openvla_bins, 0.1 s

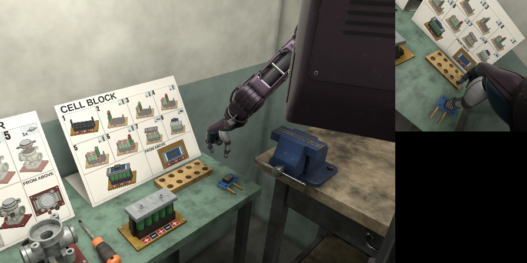R 61 59 930, 5 92 40, -74 -23 63, 23, tips 13 15 104, 13 64 105, 5 37 62, -8 34 56, -18 33 50. Camera 1415, 2 -88 -47

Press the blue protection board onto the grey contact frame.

135 137 138 127 127 126 74 128 128 128 128 128 128 128 128 128 128 128 128 128 128 128
